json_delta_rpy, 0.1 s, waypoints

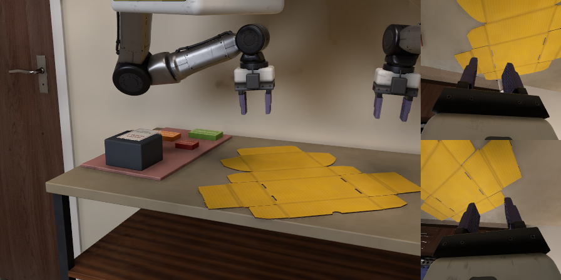R 532 -51 186, -5 5 -100, 69 -72 -7, 50. L 308 182 186, 5 -5 -100, 70 -71 7, 50. Base. Camera -484 -758 451, 55 79 -27, 82 -57 0

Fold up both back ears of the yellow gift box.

{"right": {"position": {"x": 0.1, "y": -1.2, "z": -0.1}, "rotation": {"roll": 0.0, "pitch": -0.2, "yaw": 0.0}}, "left": {"position": {"x": 0.1, "y": 0.4, "z": 0.7}, "rotation": {"roll": 0.1, "pitch": 0.1, "yaw": 0.0}}, "base": {"forward": 29.0, "left": -44.2, "turn_left": 11.7}}
